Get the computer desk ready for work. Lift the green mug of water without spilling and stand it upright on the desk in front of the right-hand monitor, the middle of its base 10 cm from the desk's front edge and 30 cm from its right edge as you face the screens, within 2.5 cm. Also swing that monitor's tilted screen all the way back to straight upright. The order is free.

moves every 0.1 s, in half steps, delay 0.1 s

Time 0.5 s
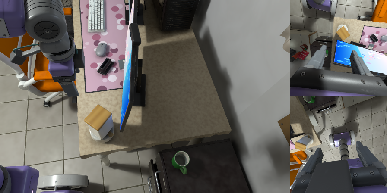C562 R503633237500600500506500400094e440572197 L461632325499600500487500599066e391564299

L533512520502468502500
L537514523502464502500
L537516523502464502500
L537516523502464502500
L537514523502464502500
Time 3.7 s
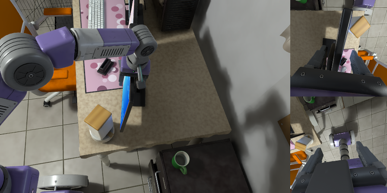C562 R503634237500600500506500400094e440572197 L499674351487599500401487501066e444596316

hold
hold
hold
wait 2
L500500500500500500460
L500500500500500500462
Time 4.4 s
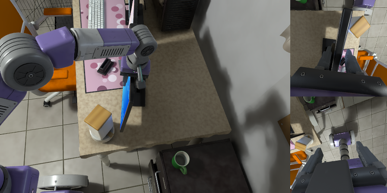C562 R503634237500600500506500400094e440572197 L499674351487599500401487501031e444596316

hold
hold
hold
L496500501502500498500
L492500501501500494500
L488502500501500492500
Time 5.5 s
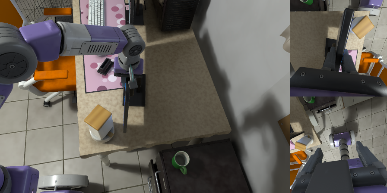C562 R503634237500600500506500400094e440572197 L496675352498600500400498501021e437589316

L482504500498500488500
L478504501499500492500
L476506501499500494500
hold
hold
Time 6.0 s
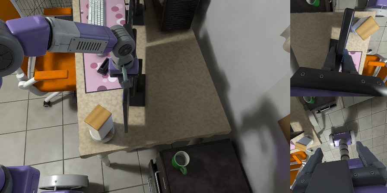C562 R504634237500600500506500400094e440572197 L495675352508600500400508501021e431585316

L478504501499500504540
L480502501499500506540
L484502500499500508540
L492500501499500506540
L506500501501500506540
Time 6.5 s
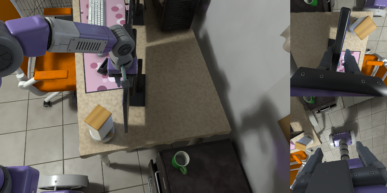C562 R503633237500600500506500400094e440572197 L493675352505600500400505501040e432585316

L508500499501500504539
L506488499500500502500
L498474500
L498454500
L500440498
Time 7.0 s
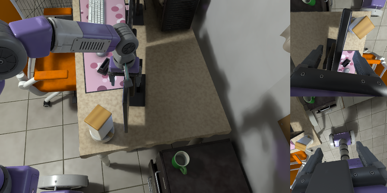C562 R503633237500600500506500400094e440572197 L494672352502600500400502501089e433586316

L507438493498496498500
L515448488496492497500
L528466480494486497500
L539482473491478495500
L552502465489472491500
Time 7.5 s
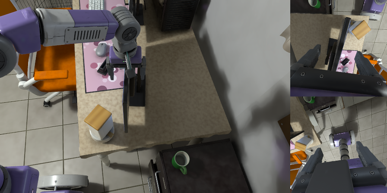C562 R503633237500600500506500400094e440572197 L497658349504600498400504495094e432583314

L559514458487468490500
L561522456485468490500
L561524458485468490500
L561528456485466490500
L563526458486466488500e520518499
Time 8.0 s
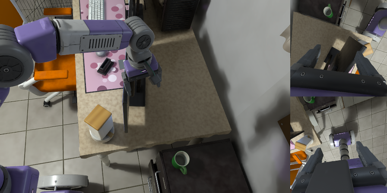C562 R503633237500600500506500400094e440572197 L512662339514598488406509466094e439588313

L561526458486466488500
L561526458487466490500
L561526458485468490500
L561528458485468490500
L561526458487466490500
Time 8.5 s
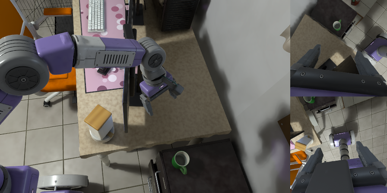C562 R503633237500600500506500400094e440572197 L529669327528594481423511437094e446593311

L563526460486466488500
L561526460486466488500
L561526460485466490500
L561524460485468490500
L562524462487468490500
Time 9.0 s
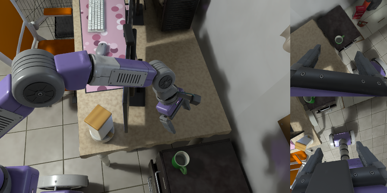C562 R503633237500600500506500400094e440572197 L546676316543588480448507415094e453599307

L554522467489470489500
L545518470491476491500
L530514480493482495500
L519508488496490497500
L510504497
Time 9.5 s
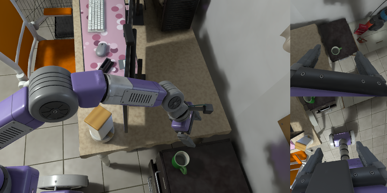C562 R503634237500600500506500400094e440572197 L559682308554583484470501405094e459605301

hold
L500500500500500500500
hold
hold
R500504500 L500504500
R500510500e500510500 L500510500e498510502
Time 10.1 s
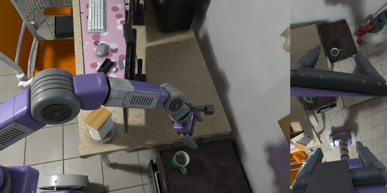C562 R503634237500600500506500400094e440572197 L560682307555582484472500404094e460606301

R500518500e500520500 L500518500e498518502
R500524500e500528500 L500526500e498526502
R500530500e500532500 L500530500e498530500
R500538500e500538500 L500538500e500536500
R500544500e500540500 L500544500e500540500
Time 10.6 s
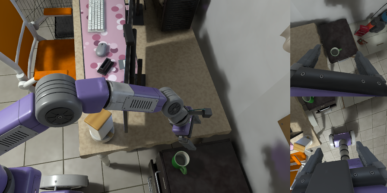C562 R503640237500600500506500400094e440577197 L560689307555582484472500404094e460611301

R500550500e500542500 L500550500e502544502
R500550500e500542500 L500550500e500544502
R500544500e500542500 L498544500e500542500
R500542500e500542500 L500542500e500540500
R500540500e500542500 L500542500e500540500
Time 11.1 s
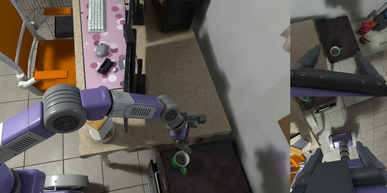C562 R503653237500600500506500400094e440588197 L560701307555582484472500404094e460623301

R500542500e500542500 L500542502e500542500
R500542500e500542500 L500542502e500542500
R500540500e500542500 L500538500e500540500
R500540500e500542500 L500540498e500540500
R500540500e500542500 L500540500e500540500
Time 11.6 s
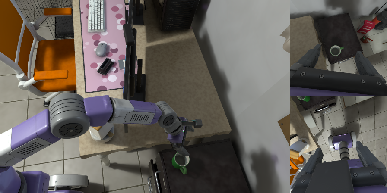C562 R503664237500600500506500400094e440600197 L560712307555582484472500404094e460634301

R500542500e500542500 L500544500e500542500
R500542500e500542500 L500542500e500542500
R500540500e500542500 L500540500e500540500
R500540500e500542500 L500538500e500540500
R500542500e500542500 L500542500e500542500
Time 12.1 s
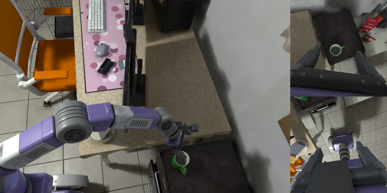C562 R503675237500600500506500400094e440611197 L560724307555582484472500404094e460645301

R500542500e500542500 L500544500e500542500
R500540500e500542500 L500542500e500540500
R500542500e500542500 L500542500e500542500
R500542500e500542500 L500542500e500542500
R500540500e500542500 L500540500e500540500
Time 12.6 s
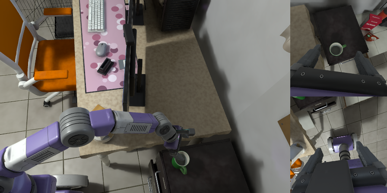C562 R503686237500600500506500400094e440622197 L560735307555582484472500404094e460657301

R500542500e500542500 L500542500e500540500
R500542500e500542500 L500540500e500540500
R500542500e500542500 L500542500e500542500
R500542500e500542500 L500542500e500542500
R500542500e500542500 L500542500e500542500
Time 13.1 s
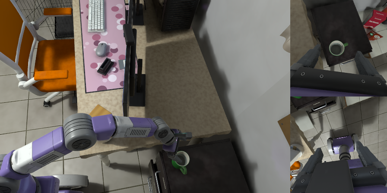C562 R503698237500600500506500400094e440633197 L560746307555582484472500404094e460668301

R500540500e500542500 L500540500e500540500
R500542500e500542500 L500542500e500542500
R500544500e500542500 L500544500e500542500
R500542500e500542500 L500542500e500542500
R500540500e500542500 L500542500e500542500
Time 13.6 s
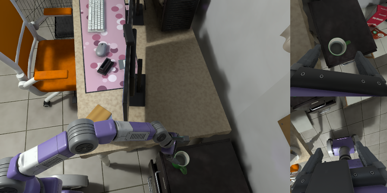C562 R503709237500600500506500400094e440645197 L560758307555582484472500404094e460679301

R500540500e500542500 L500540500e498540500
R500542500e500542500 L500540500e500540500
R500540500e500542500 L500538502e498540500
R500534500e500542500 L500534500e498538500
R500526500e498538500 L500528500e498532498
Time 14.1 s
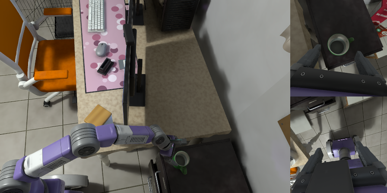C562 R503720237500600500506500400094e440656197 L560768307555582484472500404094e460690301

R500518500e500526500 L500520500e498524498
R500512500e500514500 L500512500e500514500
hold
hold
hold
L504510498
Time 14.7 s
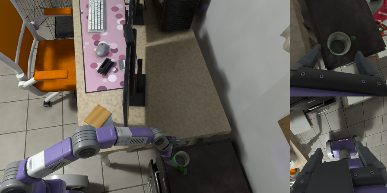C562 R503723237500600500506500400094e440662197 L560772307555582484472500404094e460696301

L510518497
L519532493
L525540493
L525542493
L524534495
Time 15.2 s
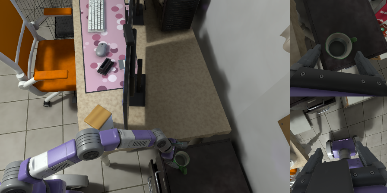C562 R503723237500600500506500400094e440662197 L563778306555582484471500404094e463702300

L521528493
L517524494
L514520496
L510516499
L506510497
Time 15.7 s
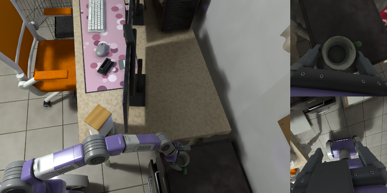C562 R503723237500600500506500400094e440662197 L568785304555582484471500404094e467712298

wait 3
L500500500500500500460
L500500500500500500460
L500500500500500500460
hold
hold
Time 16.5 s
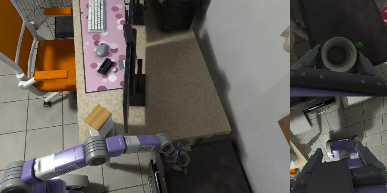C562 R503723237500600500506500400094e440662197 L569786304555582484472500404094e468714297

L500500500500500500460
L500500500500500500490
L500500500500500500490
L500500500500500500490
hold
L500496500
L500486500
L500468500
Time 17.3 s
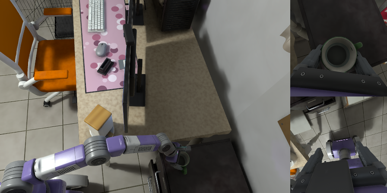C562 R503724237500600500506500400094e440662197 L569786304555582484472500404083e468714297

L500444500
L490426499500498498500
L473410497
L453406496500498500500
L435412494500496500500
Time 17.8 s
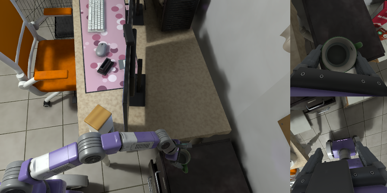C562 R503724237500600500506500400094e440662197 L565769304555582484473500404083e464702297

L422420492500496500500
L414424491500496500500
L412428489500496500500
L412430489500496500500
L412430489498496500500
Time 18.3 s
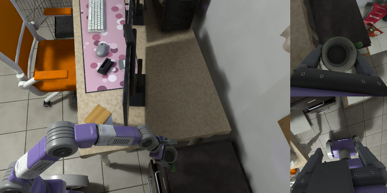C562 R503723237500600500506500400094e440662197 L544749301556582487476500403083e445674297

L410430491500496500500
L410430491500496500500
L412430491500496500500
L412430491500494500500
L412430491
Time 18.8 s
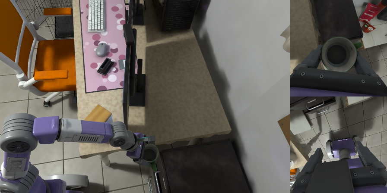C562 R503724237500600500506500400094e440662197 L520731299556582489480500402083e420658296

L412428489498496500500
L412428491498494500500
L416432493e402504525
L425438494500496500500e415502501
L427440497502496500500e421500484
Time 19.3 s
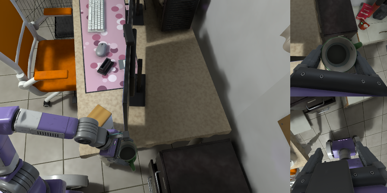C562 R503723237500600500506500400094e440662197 L497713296557582491484500401083e392655303

L422438502502496500500e419506484
L415438515500494500500e415510483
L418442533498494500500e422510472
L424450550500494500500e436508460
L432462569500494500500e451506464
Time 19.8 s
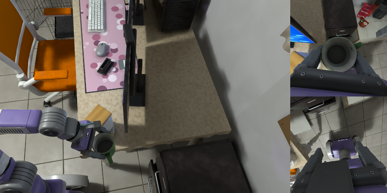C562 R503723237500600500506500400094e440662197 L475699301557582493489500401083e370657298

L441472586500494500500
L450482599
L457490604500496500500
L462494608502494500500
L464496610502494500500
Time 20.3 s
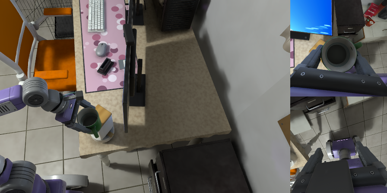C562 R503724237500600500506500400094e440662197 L461694325557582496493500400083e361659294

L466498609500494500500e515502522
L466500607500494500500
L466504607
L467510605502494498500
L473524600
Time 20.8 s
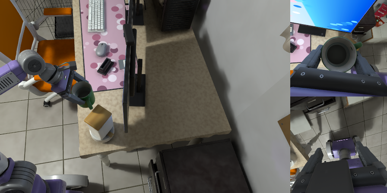C562 R503723237500600500506500400094e440662197 L451695354557582498498500400083e367659300

L478536594500494500500
L486552580500494500500
L494568565500494500500e551500524
L502584550500494500500
L509596537
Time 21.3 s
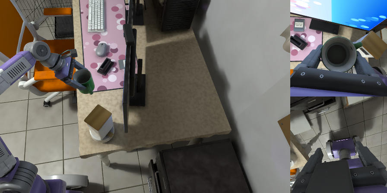C562 R503723237500600500506500400094e440662197 L447709376558582501503500400083e380658306

L510602527500496502500e629500501
L509604525502496502500e628514510
L503610522500496502500
L500608514
L501594504498498500500
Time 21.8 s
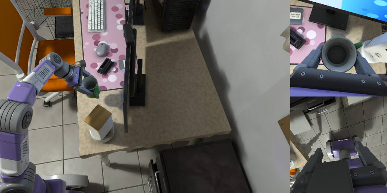C562 R503723237500600500506500400094e440662197 L449737383557582504506500400083e408661310

L500576500
L500554498
L498538498
L500524498
L500516498
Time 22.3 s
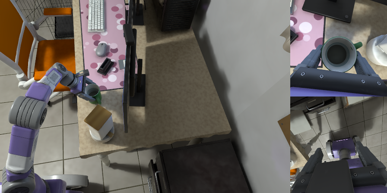C562 R503723237500600500506500400094e440662197 L449754383557582504506500400083e417667316

hold
hold
hold
hold
L500502500
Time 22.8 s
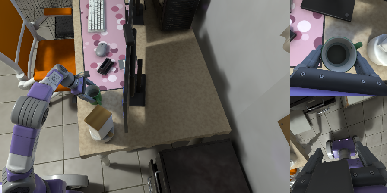C562 R503723237500600500506500400094e440662197 L449755383557582503506500400083e418668317

L500506500
L500510500
L500514498
L498512498
L498508500
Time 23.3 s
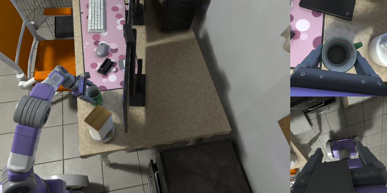C562 R503723237500600500506500400094e440662197 L450759383557582503506500400083e419669318

hold
hold
hold
L500506500502500500511
hold
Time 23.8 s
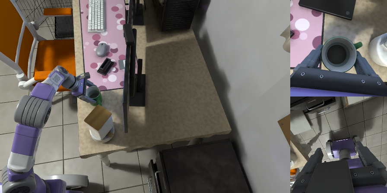C562 R503723237500600500506500400094e440662197 L450759383557582503506500400083e419670319

hold
hold
hold
hold
L498494498
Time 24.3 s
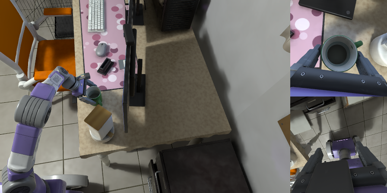C562 R503724237500600500506500400094e440662197 L450760383557582504506500400094e419670319

L494486499
L488478500
L484468500
L480456499
L475446497
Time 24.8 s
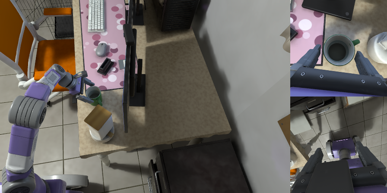C562 R503723237500600500506500400094e440662197 L447754383557582504506500400094e416668317

L469438498e467476480
L466432498
L467432498
L467436498
L476450499
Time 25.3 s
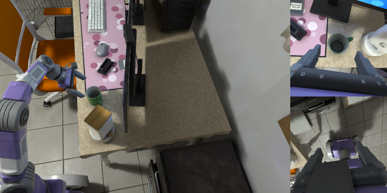C562 R503723237500600500506500400094e440662197 L438737382557582504507500400094e406661311

L484466500
L492482499
hold
hold
hold
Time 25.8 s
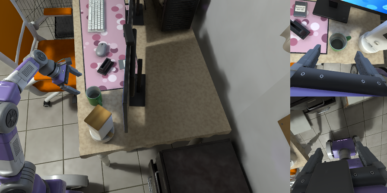C562 R503723237500600500506500400094e440662197 L435730382557582504506500400094e398659309

L500500500
hold
hold
hold
hold
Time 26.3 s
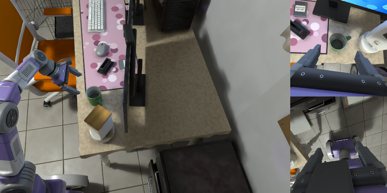C562 R503723237500600500506500400094e440662197 L435730382557582504506500400094e398659309

hold
hold
hold
hold
hold
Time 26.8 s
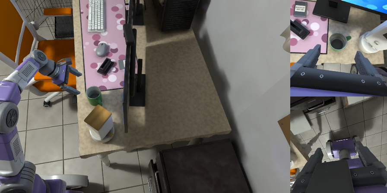C562 R503723237500600500506500400094e440662197 L435730382557582504506500400094e398659309

done
